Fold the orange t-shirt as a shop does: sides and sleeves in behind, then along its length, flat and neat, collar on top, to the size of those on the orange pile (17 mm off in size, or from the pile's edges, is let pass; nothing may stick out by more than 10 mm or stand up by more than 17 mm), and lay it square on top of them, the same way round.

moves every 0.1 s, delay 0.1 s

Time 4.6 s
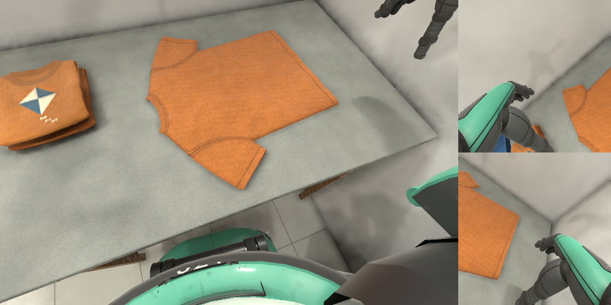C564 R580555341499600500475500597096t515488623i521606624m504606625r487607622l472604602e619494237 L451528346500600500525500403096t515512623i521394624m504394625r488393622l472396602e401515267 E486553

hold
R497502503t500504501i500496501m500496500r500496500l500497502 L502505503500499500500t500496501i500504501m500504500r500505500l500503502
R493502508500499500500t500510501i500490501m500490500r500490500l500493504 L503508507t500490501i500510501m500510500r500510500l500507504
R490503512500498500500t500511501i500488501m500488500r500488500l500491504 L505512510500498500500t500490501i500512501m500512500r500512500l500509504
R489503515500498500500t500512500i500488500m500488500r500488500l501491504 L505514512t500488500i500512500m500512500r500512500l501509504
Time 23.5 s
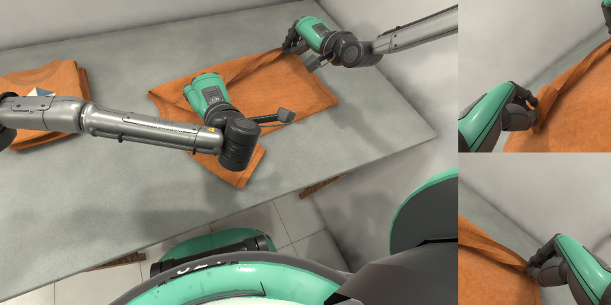C564 R546597381477587544461450578000t515540624i522552626m504551625r487552622l471554610e597503293 L492595329483588544532548418000t516448621i522438626m505459620r487448622l471446610e426546281 E486553

R501498499495500497500t500481500i499519500m500516500r500519500l501518500 L500499499495500498500t499532504i499491500m499470506r500484500
R501498499495500497500t500479501i499518498m500515500l502510499 L500499499494500498500t498530504i499490501r501491499l501491499
R500498499494500497500t500491500i500507499m500507500r501506499l501505499 L501499499494500498500t499511500i500495500r501494500l501495499
R499499498494500497500t500498500i500501500 L500499499495500497500t500501500i500499500l501497500
R499498498494500497500t500501500 L500499499495500498500
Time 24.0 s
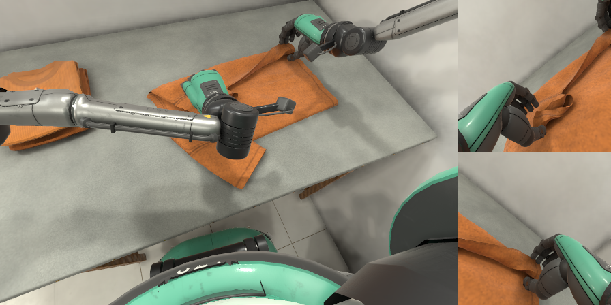C564 R546596381482592535459461582035t515521624i521572625m504571625r488571622l472573609e594499293 L492595329486593535534538414035t515479624i521428625m504429626r488430622l472427609e424546280 E486553

R500498498494500497500 L500499499495500498500t500498500
R500498499495500497500 L500500499495500498500
R500499499496500497500 L500500499495500498500
R500499499496500498500 L500500499496500499500
R500499499497500498500 L500500499498500499500
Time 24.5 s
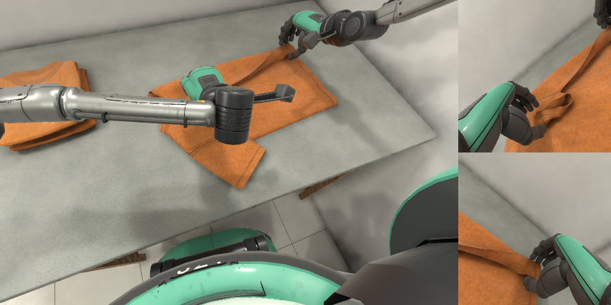C564 R546596381486596526457471586034t515522624i521571626m504571625r488571622l472574609e591496294 L492595329489596527535529411034t515477624i521429625m504429626r488429622l472427609e423546279 E486553

L500500499499500499500
hold
hold
R498500501496500498500 L498500504496500499500
R496500504493500497500 L496500509492500497500
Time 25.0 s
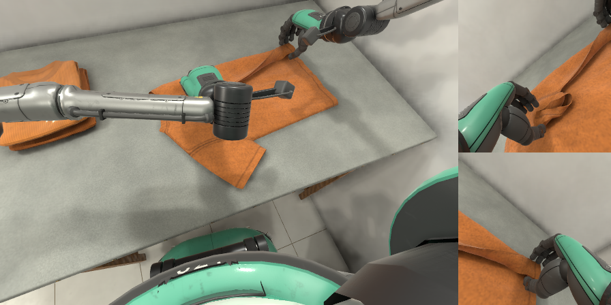C564 R546596382489597523457475587034t515522624i521571626m504571625r488571622l472574609e589495295 L492595330491597524535526410034t515477624i521429625m504429626r488429622l472427609e422546279 E486553

R494499506490500495500 L494501512489500496500e493497499
R494499506488500494500 L494502512487500495500e494497499
R494499504488500494500 L496502509486500494500e496500498
R497500501488500494500e492515513 L498502505486500494500e499502498
R498501498489500494500 L500504501487500495500e501503500
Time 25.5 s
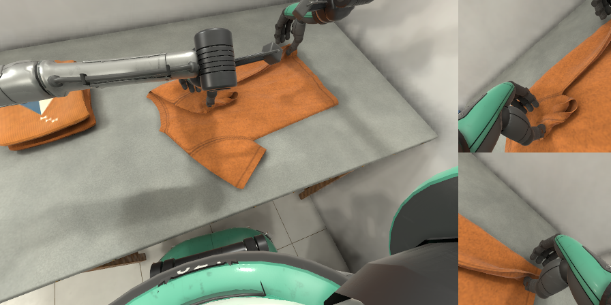C564 R544596384498600502455498589034t515522624i521571626m504571625r488571622l472574609e584496298 L490596335500600500536500407034t515477624i521429625m504429626r488429622l472427609e420545278 E486553

R500502497492500495500e495517511 L501505500490500496500
R500502495496500497500 L502503498494500497500
R502500494 L503501495
R503499492500500500500e505509502 L504500492
R504499490e508510501 L505500490499500500500
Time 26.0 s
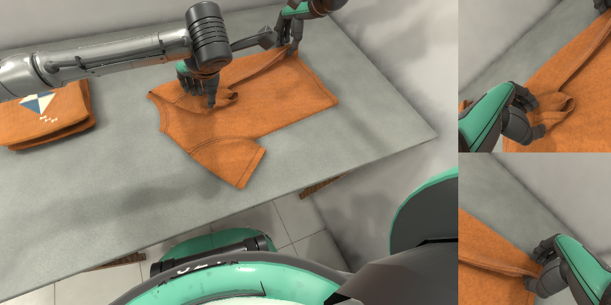C564 R545596382503600494455507589034t515522624i521571626m504571625r488571622l472574609e585497298 L491597333504599490536489407034t515477624i521429625m504429626r488429622l472427609e420545278 E486553

R506500489e506508501 L505500489
R505501488e504506501 L506501488499500499500
R505499488e505505500 L506500487499500499500
R505500487e505506500 L506500486499500500500
R506500486 L507500485
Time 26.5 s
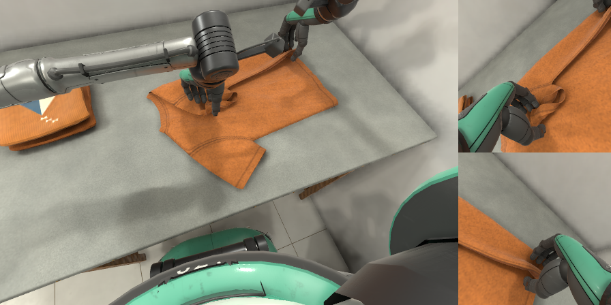C564 R547596377503600494455507589034t515522624i521571626m504571625r488571622l472574609e590496295 L494596327505599488536487408034t515477624i521429625m504429626r488429622l472427609e421546279 E486553

R506500486 L507501485
R505500487e506505499 L507500485
R505501486501500500500e508507499 L506501485
R506501487e506505499 L506501486
R506501488501500501500e504505500 L506501487
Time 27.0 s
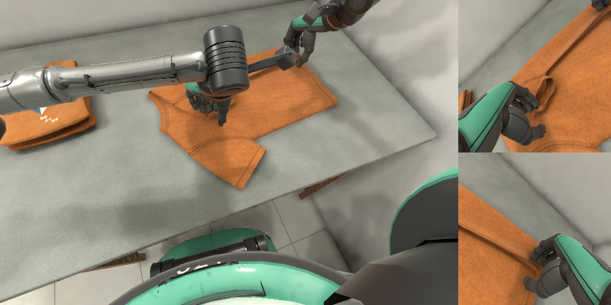C564 R550596370503600495455506589034t515522624i521571626m504571625r488571622l472574609e594494291 L498596320505599488536487408034t515477624i521429625m504429626r488429622l472427609e422547279 E486553

R504501489501500501500e504506501 L505500488
R503502490e503505501 L504501489
R503501491501500500500e501505503 L504500491
R503502492501500500500 L503501492
R501500495
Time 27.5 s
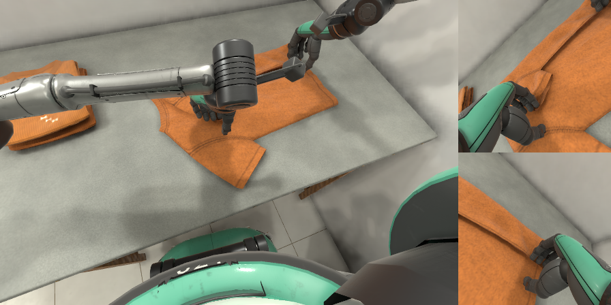C564 R552597367501600496455504589034t515522624i521571626m504571625r488571622l472574609e596493288 L500596315505599488536487408034t515477624i521429625m504429626r488429622l472427609e423548279 E486553

hold
hold
hold
R501498494t500502500i500498500m500499500r500496500l500496500 L501498495500502500500t500497500i500501500m500501500r500505500l500505500
R503495490501500500500t500509499i500494499m500497500r500494500l500493500 L502495491501504500500t501492498i500504499m500503499r500506500l500506500
R505492487t500502500i500498500m500499500r500498500l500497500 L502493487502506501500t500497500i500502500m500502500r500503500l500503500
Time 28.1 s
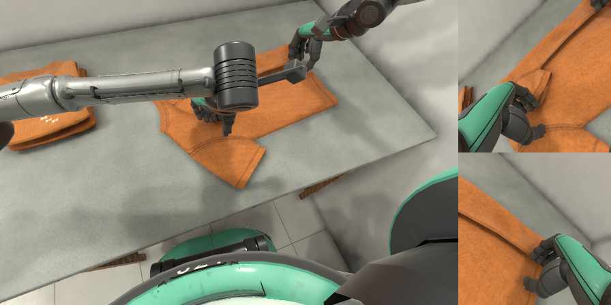C564 R553597365501600496455504589032t515523624i521570626m504571625r488569622l472572609e596491286 L500596313505599487534487407032t515476624i521429625m504430626r488431622l472429609e423548279 E486553

R506492485i500501500m500499500r500502500l501502500 L502493485503507501500t500501500m500501500r500498500l500498500
R508493483501500500500 L503493483503508501500m500499500
R509494481l500502500 L504493481503509501500
R509495479e513504489 L505495480503510501500r500499500
R509498477e514506489 L506498479502510500500e494496499
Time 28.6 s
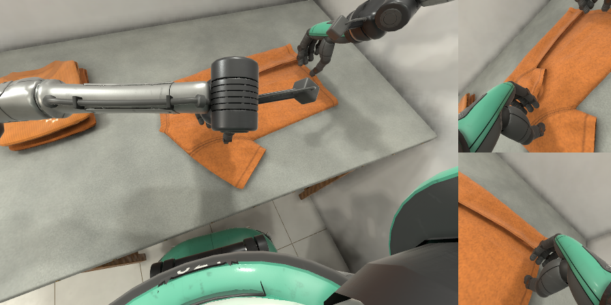C564 R557592358501600498455502589029t515525624i521570625m504569625r488570622l473572609e601487278 L501592306501600493520492402030t515475624i521431625m504431625r488431622l472429609e421546279 E486553

R510500476501500501500e513506489 L506500478502511500500
R510501477e514507489 L506501477503511501500
R510503476e517512488 L506503477502511501500
R511503477e517513488 L507503478502511500500
R510505478e512509491 L506504479502511500500
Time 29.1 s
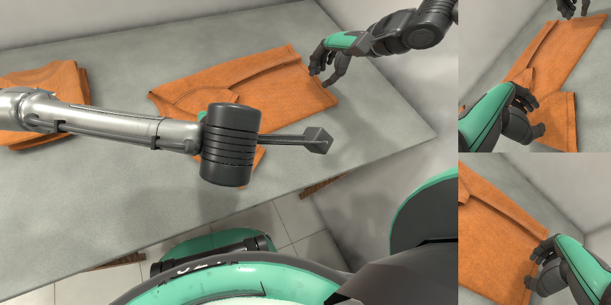C564 R562592346500600499455501589030t515525624i521570625m504569625r488570622l472572609e610489267 L504592294500600497500497400030t515475624i521431625m504430625r488430622l472429609e420545279 E486553

R509505479e507505494 L506505480502510500500
R509506480e506505495 L506507482501509500500
R508506482501500500500e506506496 L506507484501508500500
R507506485 L505507486501506500500
R505505487 L504506489500505500500
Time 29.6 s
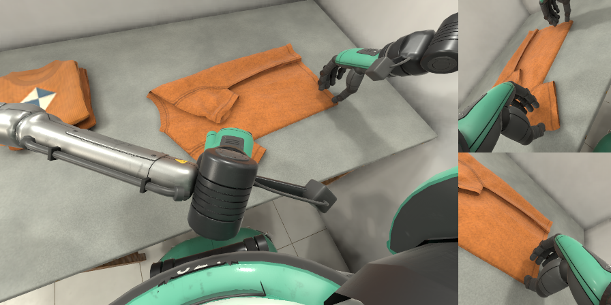C564 R567595337499600500455500589030t515525624i521570625m504569625r488570622l472572609e614490259 L507594285500600500483500401030t515475624i521431625m504430625r488430622l472429609e421546279 E486553

R503504492 L502504493500503500500
hold
hold
hold
R500502497 L500502499
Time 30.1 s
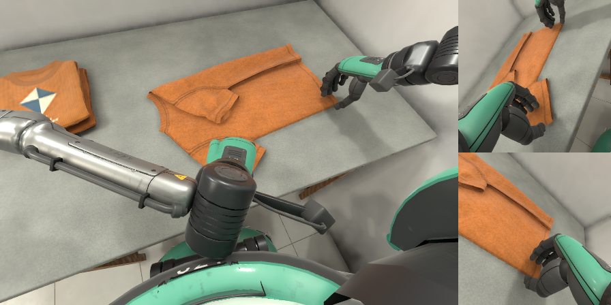C564 R568596335499600500455500589030t515525624i521570625m504569625r488570622l472572609e614490258 L508596283500600500479500402030t515475624i521431625m504430625r488430622l472429609e421547278 E486553

R500505497 L500505498
R501507497 L500507498
R501508497 L500508497
R501508497 L500508497
R501508497 L500508497
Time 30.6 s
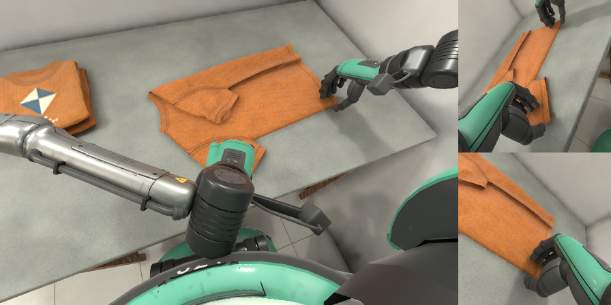C564 R568598335499600500455500589030t515525624i521570625m504569625r488570622l472572609e617494258 L508598283500600500480500402030t515475624i521431625m504430625r488430622l472429609e421548278 E486553

R501507498 L500508498
R500506498 L500506498
hold
Rm500501500
L500505498
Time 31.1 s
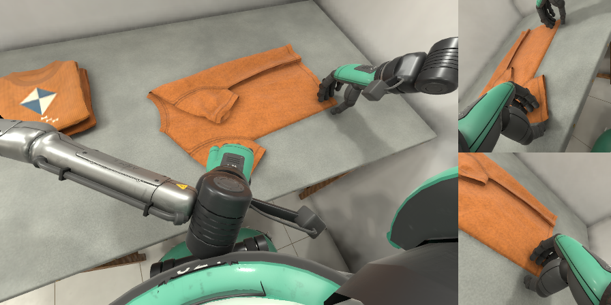C564 R568600335499600500455500589029t515525624i521569625m504569625r488570622l472572609e618497259 L508600283500600501480501402030t515475624i521431625m504431625r488430622l472429609e421549278 E486553

Li501500500
Rt500502500i500498500m500498500r500497500l500497500 Lt500498500i501502500m500502500r500504500l500503500
R500503498t500504500i500495500m500496500r500495500l500495500 L500504499t500496500i500504500m500504500r500506500l500505500
R499503500r500495500l500495500 L500504500r500506500l500505500
R499503500t500504500i500495500m500496500r500495500l500495500 L501504501t500496500i500504500m500504500r500506500l500506500
R499503499t500503500i500495500m500496500r500495500l500495500 L501504501t500497500i500504500m500504500r500506500l500506500
R499503499t500503500i500495500m500496500r500495500l500495500 L500504501t500497500i500504500m500504500r500506500l500506500
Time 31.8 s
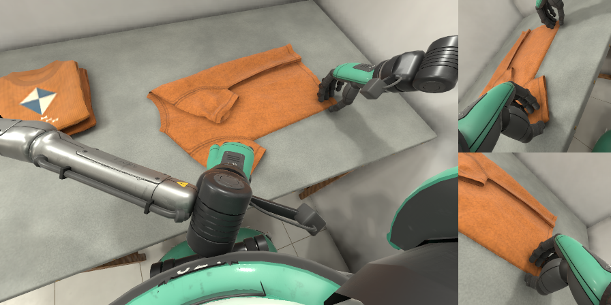C564 R568600337499600500455499589018t515530624i521563625m504563625r488563622l472564609e618498260 L508600284500600501480501402020t515470624i521435625m504435625r488439622l472437609e421549278 E486553

R499503500t500503500i500495500m500496500r500495500l500495500 L500504501t500497500i500504500m500504500r500506500l501506500
R499503500t500503500i500495500m500496500r500495500l501495500 L501504501t500497500i500504500m500504500r500506500l501506500
R499503499t500504500i500495500m500496501r500495500l501495500 L501504501t500496500i500504500m500504500r500506499l500506500
R499503499i500495500m500496501r500495500l500495500 L501504501t500496500m500504500r500506499l500506500
R499503499t499504500i500495500m500496500r500495500l500495500 L500504501t500496500i500503500m500504500r500506500l500506500
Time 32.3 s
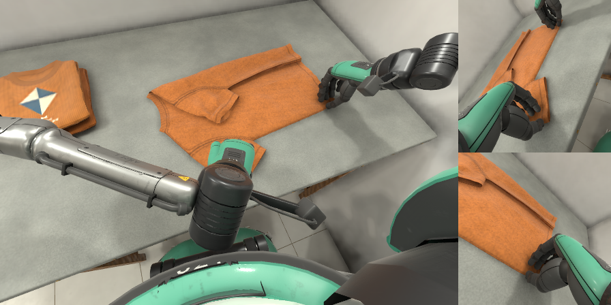C564 R567600338499600500455499589007t516534624i521556626m504556625r488555622l473557609e618499261 L508600285500600501480501402010t515466624i521441625m504441625r488448621l472446610e421549278 E486553

R500503498t499504500i500494500m500495500r500495500l500495500 L500504500t500496500i500503501m500504501l500505500
Rt500504500i500494499m500495500r500495500l500495500 Lt500495500i500503501m500504501r500503500
Rt500505500i500493498m500495500r500495500l500495500 Lt500495500i500504500m500504500
Rt500505500m500495500 Lt500495500i500506500m500506500
Rt500505500m500495500 Lt500494500
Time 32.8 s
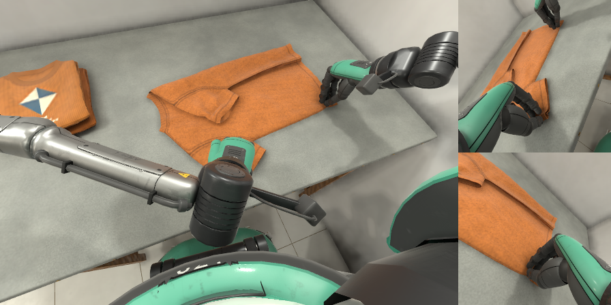C564 R567600339499600500455499589000t515539625i521549625m504550625r488548622l472549609e618499261 L508600286500600501480501402000t515461625i521446626m504446626r488453622l472451610e421549278 E486553

Rt500507500 Lt500494500i500501500m500506500
Rt500508499 Lt500493499i500500499m500501499
Rt501507499i499500500 Lt501490496i500508497m500504498
R501504497t502521491i499491496m501494497 Lt503474488i499517493m501508496
Rt505538481i498480491m501490494 Lt506461476i497524488m501513494
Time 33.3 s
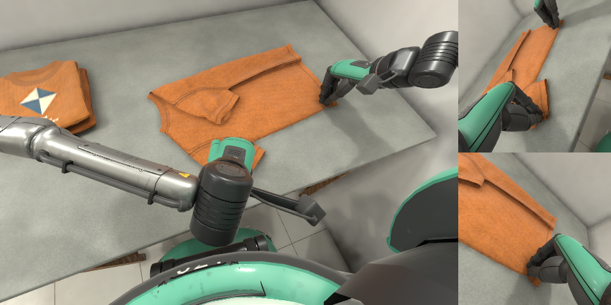C564 R567600339499600500455500589000t514543625i521551626m504547626r488547622l472549609e618499261 L508600286500600501480501402000t512456624i520451625m504450625r488453622l472451610e421549278 E486553

Rt508547471i497473486m502487492 Lt509458472i498525486m501513493
Rt507544473 Lt510459473
Lt510462475i497522487
Rm502488493 Lt509464476i497521488
hold
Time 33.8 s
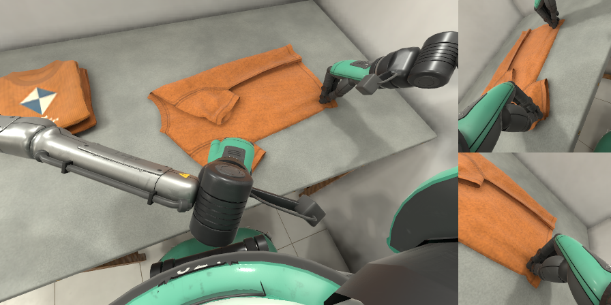C564 R567600339499600500455500589000t513549623i522550626m503546625r488547622l472549609e618499261 L508600286500600501480501402000t513450622i521455624m505449625r488453622l472451610e421549278 E486553

hold
Li497521488
R500502497499500499500 L501503499
R500501498 L501501501499500500500
R499499498498500499500 L500498502499499500500
R499497499498500499500 L499495503498498500500
R499496500498500499500 L498492504
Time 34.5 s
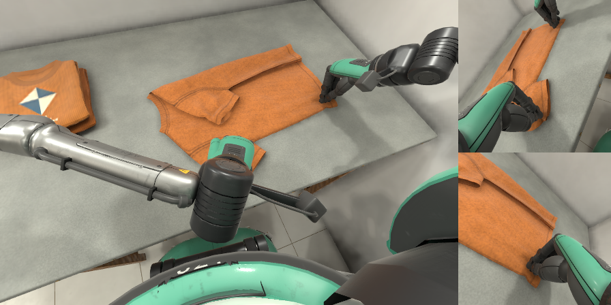C564 R567600339501600497455503590000t513549623i522550626m503546625r488547622l472549609e616497262 L508599286499600499481499402000t513450622i521455624m505448626r488453622l472451610e420548278 E486553

R498495500498500499500 L498490505498499500500
R498494499498499499500 L498490504498498500500
R499495500498499498500e491495514 L499491504
R499496500498500498500e492497514 L499492503499499500500e495493500
R499497499498500499500t502494501i499500500m501504500r500504500l500504500 L499494503499499500500t503499500i500499500m499504498r500496500l500496500
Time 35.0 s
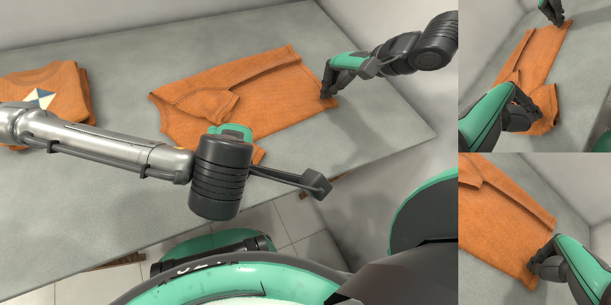C564 R566597340504600493455508589000t513549623i522550626m503546625r488547622l472549609e612491265 L507593289499600496483496401000t513450622i521455624m505448626r488453622l472451610e419545278 E486553

R499497499499500500500 L499496502499499500500
L500498500t504488495i499505497m500507497
Rt501503498i500495498m500501500 Lt504486493i499507497
Rt501511495i499491497m499499500 Lt504488494i500505498m500506497
Rt501510496i499492497m499500500 Lt503495497i501502500m500504498
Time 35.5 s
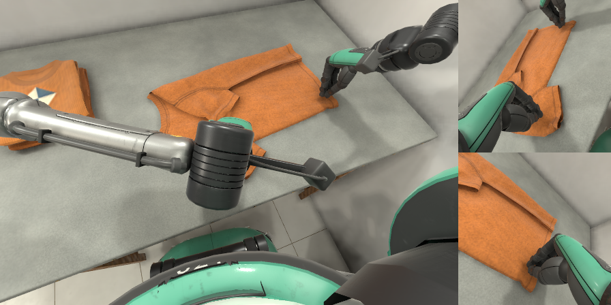C564 R566596340504600492455508589000t515546623i522552626m504548624r488551622l472552609e612490265 L506592290499600495484495401000t512451622i522453624m503447626r488449622l472447610e419544278 E486553

Rt500504498i499495498m499501500 Lt501502500i501498501m500502499
Rt500497500i500499499m500503501 Lt501504501i500497501
L501502498m500501500
Lt501502500
Rt500502499 Li501497501
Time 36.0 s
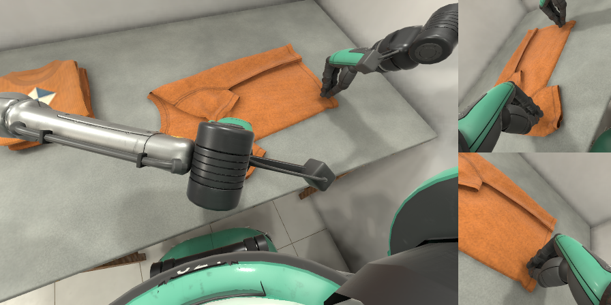C564 R566596340504600492455508589000t513542623i522549625m503551625r488551622l472552609e612490265 L506592290499600495484495401000t512454622i522453625m503448626r488449622l472447610e419544278 E486553

Rt501504498i501501500 Lt501501500
Rm500499500 Lt501500500
Rt501503499i501502501 Li502497501
R501501497t501498500i501506501m499503500r500504500l500505501 L501502498501499500500t500506501i502493502m499496500r500496500l500496500
R501501497502500501500t501487501i501515502m500512501r500508500l499513501 L502503498502498500500t500516501i502484503m500487501r500491500l498489500
R502501497503500501500t500479501i501520502m500515501r500519500l500516500 L503503498502497500500t500524501i501478502m500484501r500480501l500484500
R503501496504500501500t500481501i500520501m501517500r500516500l499514499 L503504498503496500500i501480501m501485500r500484500
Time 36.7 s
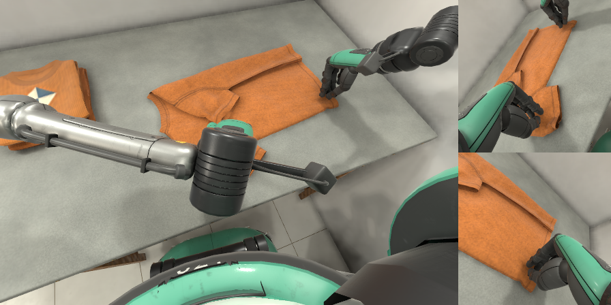C564 R566596340503600494455506589014t514532624i523560628m503561626r488560622l472564610e612491265 L507593290500600497487497401014t512468623i524440628m502437627r487439622l471437610e420545279 E486553

R503501496504500502500t500489500i499512498r500512500l500510499 L503505498504495500500t501511501i499487500m501491499l500491500
R502501496504500502500t501497500l501505500 L503505497504495500500i498494499r500496499l501494499
R502501496504500502500 L504505497503495500500t502501500i498499498
R502501496504500502500 L504505498503495500500t502499500r500499500
R502502496504500502500 L503504498503496500500i499500499
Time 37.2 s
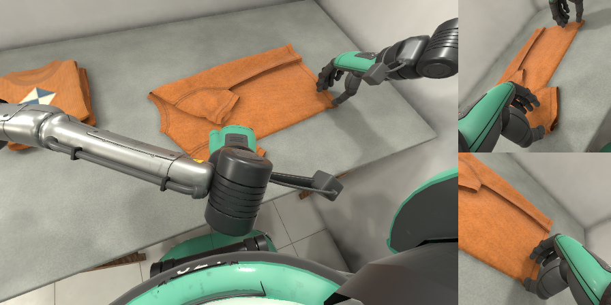C564 R567596339499600502455498589035t514521624i522572626m504571626r488572622l473573610e616494260 L509595290500600503496503400035t514478623i523429626m503428626r487428621l472426609e425548280 E486553

R502502496503500501500i499499499 L502504498502498500500i499500500
R501503496t501501500 L502504498501499500500t500500501m501501500
R500504497 L500505498t501499501i499501500m501501499
R500506497 L500506499
R500507497 L500507499
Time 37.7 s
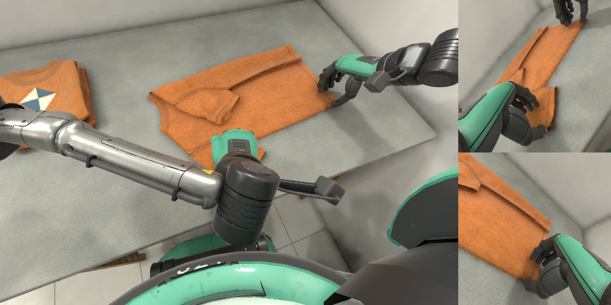C564 R567598339497600504455495589034t515522624i521571625m504571626r488572622l473573610e619498258 L509597289500600505498505400033t515477624i521429626m504429625r487428621l473426609e427549280 E486553

R500507497 L500508499
R500507497 L500508499
R500506498 L500507499
R500505498 L500506499t500501500
R500504497 L500506499
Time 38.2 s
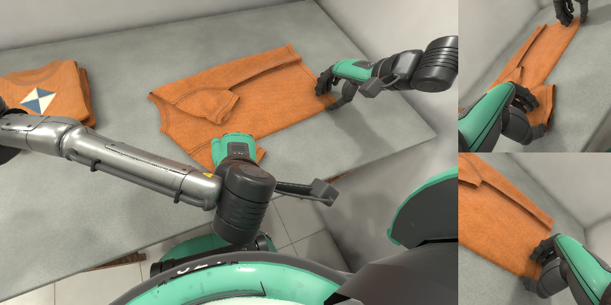C564 R567600339498600504455495589034t515522624i521571625m504571626r488572622l473573610e620502259 L509600290500600505498505400033t515477624i521429626m504429625r487428621l473426609e427550280 E486553

L500506499
Rt500500501
Rm501499500
Rt500501501i500499501m501497500r500497500l500499500 L500506499501500500500t501500500i500504499m500502500r500502500l500503500
R500504499t500505500i500496500m500494500r500494500l500496500 L500506500t501497500i500506499m500505500r500505500l500506500
R500504500501500501500i500495500 L500506502502500500500i500506500
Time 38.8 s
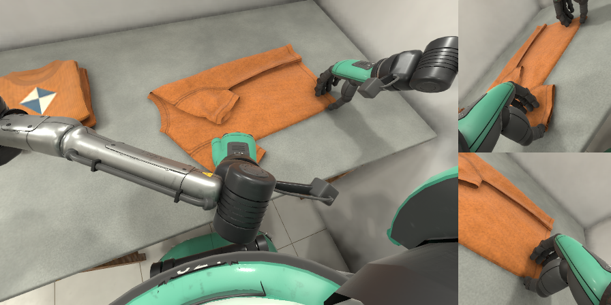C564 R567600339498600504455495589031t514523625i521570626m504569626r488569622l473572610e620502259 L509600290500600505498505400030t514476624i521432625m504431625r487430622l472429609e427550280 E486553

R499505501t501506500i500493500m500494500r500494500l500495500 L500505503m500505500r500505500l500505500
R499505503502500501500t501507500m500494500r500494500l500495500 L500506504502500501500t501501500i500504500m500505500r500505500l500505500e496496500
R499505503i500494500m500494500r500494500l500494500 L500506505i500505500m500505500r500505500
R499505503t501508499i500493499m500494499r500494500l500494500 L500506506502500500500i500505500m500505500r500505500l500504500
R498505502502500501500t500509499i500494500m500494500r500494500l500494500 L499506505t501499500i500505500m500505500r500505500l500504500
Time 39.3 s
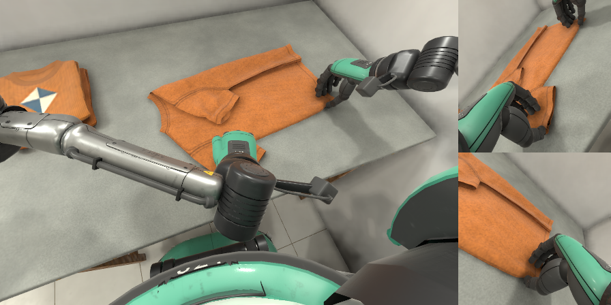C564 R566600341497600506456494589019t515525625i521560626m504559625r487560622l472563610e621503260 L510600291500600507498507400027t514482624i521439626m504439625r487438622l472436609e427549280 E486553

R498505502i500495500m500495500r500494500l500494500 L499506505502499500500i500505500m500505500r500505500l500504500
R499505502t500508499i500495500m500495500r500494499l500494500 L500506505t501497500i500505500m500505500r500505500l500504500
R499505501t501507500i500494500m500494500r500494499l500494500 Li500505500m500505500r500505500l500504500
Rt500507500i500494500m500494500r500494500l500494500 L499507503i500506500m500505500r500505500l500504500
Rt501507500i500494499m500494500r500495500l500494500 Li500506499m500505500r500505500l500504500
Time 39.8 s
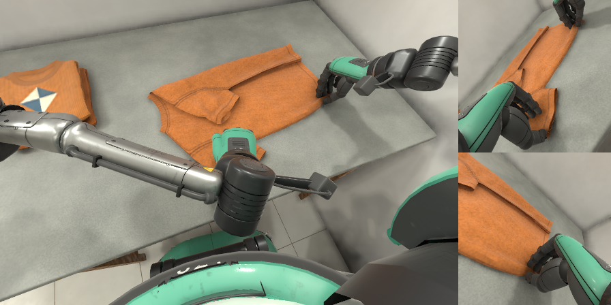C564 R566600342496600507456492589004t514533625i521552626m504552626r487550622l472554610e621505260 L510600293500600507499507400025t514486624i521447626m504447625r487446622l472443609e426549280 E486553

R500505499t501509499i500494498m500495499l500495499 L500507502502500501500i500507498m500505500r500505500l500504500
Rt501510499 L500507502m500505500r500505500l500505500
Rt501509499i500498500 Lt502478497i499507498m500503498r500504500l500506500
Rt502522493i499491497m501493497 Lt504461490i498514493m501507495
Rt505538482i497481491m501489494 Lt506447479i497521488m501510493
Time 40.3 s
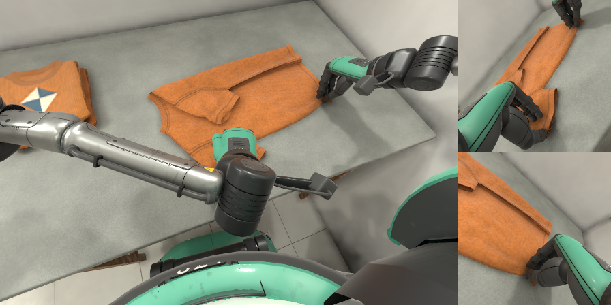C564 R566600343496600507456492589000t515535626i522549625m504549626r487547621l472549609e621505260 L509600293500600508499508400001t515472623i520458623m505454623r487453622l472450609e427549281 E486553

Rt507551469i496474486m502485491 Lt506460481i497519489m501510495
Rt507550470 Lt506461481m501509496
L500504501501500500500t506460480i497520488
Lt507459479
hold
Ri496473485 Lt507459479
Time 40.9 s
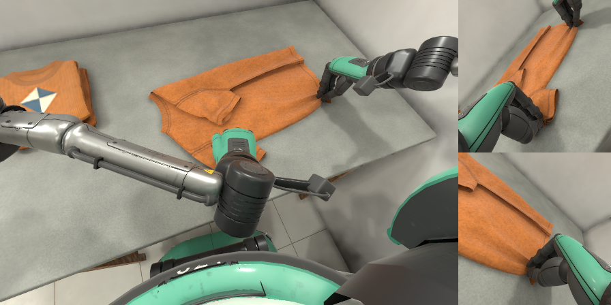C564 R566600342496600507456492589000t514539625i522550626m503548626r487547621l472549609e621506260 L509600293500600509498509400000t514467623i521455624m504457623r487453622l472451609e427549280 E486553

hold
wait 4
R500503498499499499500 L500502501499500500500
R500501498498500499500 L500500500
R500499498497500499500 L499497500498500500500
R500497498497500498500 L499494499497500500500t506460478
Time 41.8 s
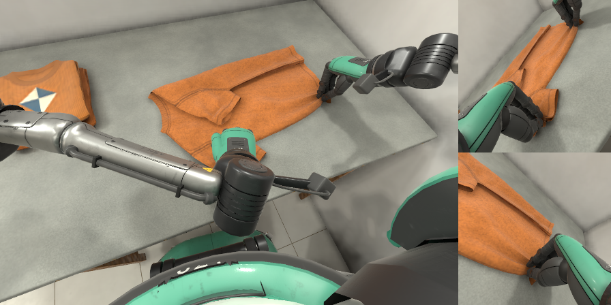C564 R565600342497600504455495589000t514539625i522550626m503548626r487547621l472549609e620503260 L509599293500600507499507400000t515466623i521454624m503457623r487453622l472451609e426549280 E486553

R500496498497500498500e493494514 L500492499497500500500
R499495498496500498500e491493516 L500492500497499500500m502509495
R499496499495500497500 L499492501497499500500
R499496499495500497500 L498492503497498500500
R499497499495499498500 L498493504497498500500t507463479
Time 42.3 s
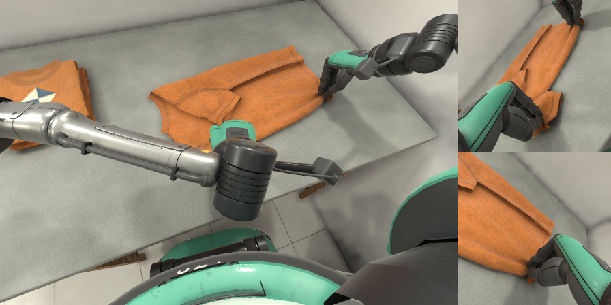C564 R565597342502600496456504590000t514540625i522551626m503548626r487547621l472549609e616497264 L508595293500600501500501400000t514463622i521453625m504455625r487453622l472451609e425547280 E486553

R499498500496499498500 L498495504497498500500
R499499500497500498500 L499496503497498500500t507466481
R499499499497500499500e497505512 L499497502498498500500
Re497504511 L500499501
Li496525486
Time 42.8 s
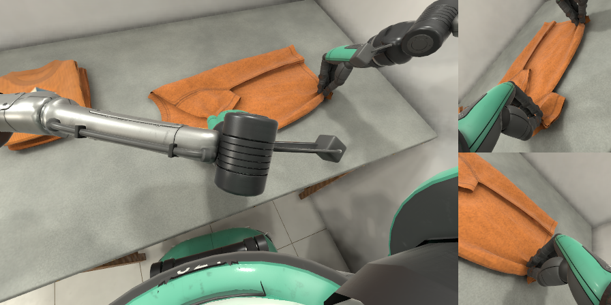C564 R565596343504599490455511589000t514540625i522551626m503548626r487547621l472549609e614496267 L508592295500600497503497400000t514460621i521452625m504454625r487453622l472451609e424547280 E486553

hold
hold
hold
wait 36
R501499498500500499500 L499497500499499500500
R501499498499500499500 L498494502498498500500
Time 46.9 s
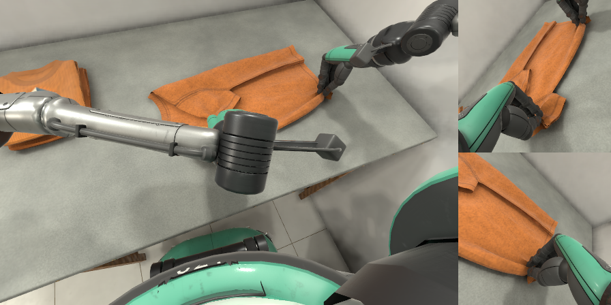C564 R565596343505599490455511589000t514540625i522551626m503548626r487547621l472549609e614496267 L507592296500600496504496400000t514460622i522452625m504454625r487453622l472451609e424547280 E486553

R500499499498500499500 L498492504498497500500
R500499499498500499500 L497491505498497500500e495494500
R500499499498500499500 L497489506497497500500e494493500
R500499499497500498500 L496489507497496500500e494494499
R500499499497500498500 L495489508497496500500e494489500
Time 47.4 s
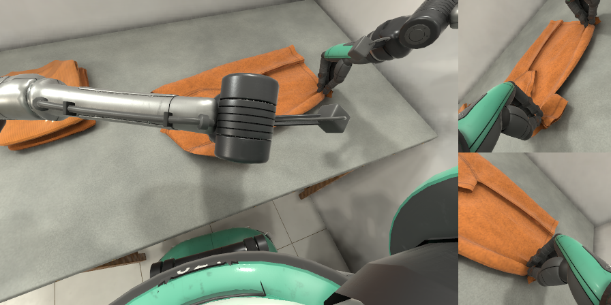C564 R565596344507599485456516588000t514541625i522551626m503548626r487547621l472549609e614497269 L506587299501600491510491401000t514460622i522452625m504454625r487453622l472451609e424544280 E486553

R500498500497500498500 L495489509496496499500e493483501
R500499500496500498500 L494490511496495499500e493487500
R500498501496500498500 L493491512496495499500e493494498
R500499501496500498500 L492492514496494499500
R500499500496500498500 L492492515496494499500
